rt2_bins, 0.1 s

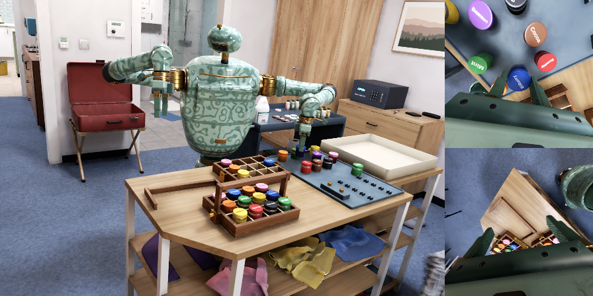R 471 -330 274, 20 1 -98, -93 31 -19, 110. L 380 331 107, 0 1 -100, 91 -42 0, 45. Base. Camera 1723 -439 617, -90 26 -35, 24 97 10

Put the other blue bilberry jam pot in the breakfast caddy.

0 128 128 128 128 128 128 0 134 119 136 128 127 104 173 128 128 128
